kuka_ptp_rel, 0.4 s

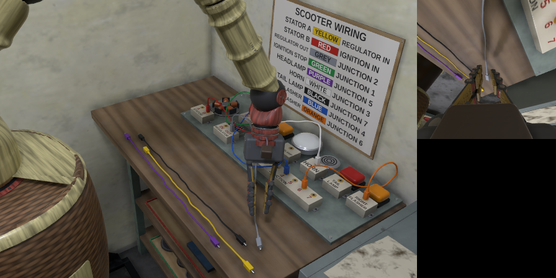R joints 110 44 31 76 -24 41 -45, -238 -518 71, -19 24 -95, -72 -69 -3, 21. Torso joints 387. Base. Camera -707 132 806, 58 -59 -56, -71 -71 0

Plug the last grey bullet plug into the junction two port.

PTP_REL {A1 0.01, A2 1.98, A3 -1.02, A4 -1.66, A5 1.45, A6 2.65, A7 -3.08}
